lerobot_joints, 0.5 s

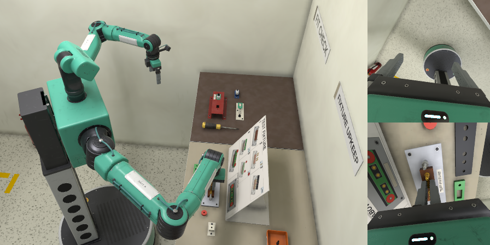R joints 78 69 -91 112 -99 80 -17, 507 -381 51, 0 0 -100, -87 50 0, 6. L joints 96 62 -85 120 98 -98 59, 485 291 228, 0 0 -100, 0 -100 0, 110. Torso joints 623. Base. Camera 41 -1209 1437, 26 65 -71, 92 -39 -2
{"right_j1.pos": 77.7, "right_j2.pos": 69.4, "right_j3.pos": -91.2, "right_j4.pos": 112.0, "right_j5.pos": -98.7, "right_j6.pos": 79.8, "right_j7.pos": -16.9, "right_grip.pos": 6, "left_j1.pos": 95.9, "left_j2.pos": 62.0, "left_j3.pos": -84.7, "left_j4.pos": 120.1, "left_j5.pos": 97.7, "left_j6.pos": -97.7, "left_j7.pos": 58.8, "left_grip.pos": 100, "t1.pos": 623.0, "forward.pos": 0.0, "left.pos": 0.0, "turn_left.pos": 0.0}

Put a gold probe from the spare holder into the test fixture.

{"right_j1.pos": 77.2, "right_j2.pos": 68.9, "right_j3.pos": -91.3, "right_j4.pos": 111.5, "right_j5.pos": -99.0, "right_j6.pos": 79.8, "right_j7.pos": -16.8, "right_grip.pos": 0, "left_j1.pos": 95.9, "left_j2.pos": 62.0, "left_j3.pos": -84.7, "left_j4.pos": 120.1, "left_j5.pos": 97.7, "left_j6.pos": -97.7, "left_j7.pos": 58.8, "left_grip.pos": 100, "t1.pos": 622.9, "forward.pos": 0.0, "left.pos": 0.0, "turn_left.pos": 0.0}
